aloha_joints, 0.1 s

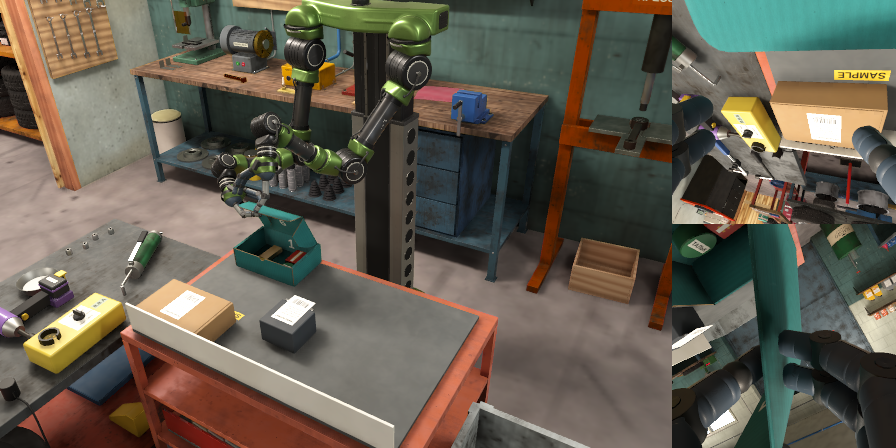R joints 9 6 100 53 -75 -142, 542 -78 1010, -8 96 -28, -90 6 43, 2, tips 0 -15 146, 12 4 142, -12 4 142. L joints -28 32 101 -38 -110 -81, 647 -19 1119, 46 -29 -84, 22 95 -22, 87, tips 0 53 146, 12 -52 147, -12 -52 147. Torso joints 674. Base. Camera 1722 1178 1968, -67 -53 -52, -60 80 -4
[-0.496, 0.552, 1.767, -0.660, -1.922, -1.406, 0.69, 0.000, 0.053, 0.146, 0.012, -0.052, 0.147, -0.012, -0.052, 0.147, 0.157, 0.109, 1.738, 0.919, -1.314, -2.475, 0.02, 0.000, -0.015, 0.146, 0.012, 0.004, 0.142, -0.012, 0.004, 0.142, 0.674, 0.000, 0.000, 0.000]

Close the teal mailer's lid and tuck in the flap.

[-0.541, 0.538, 1.781, -0.709, -1.862, -1.677, 0.77, 0.000, 0.059, 0.146, 0.012, -0.058, 0.147, -0.012, -0.058, 0.147, 0.145, 0.171, 1.663, 0.866, -1.386, -2.377, 0.00, 0.000, 0.011, 0.133, 0.012, -0.011, 0.134, -0.012, -0.018, 0.128, 0.674, 0.000, 0.000, 0.000]
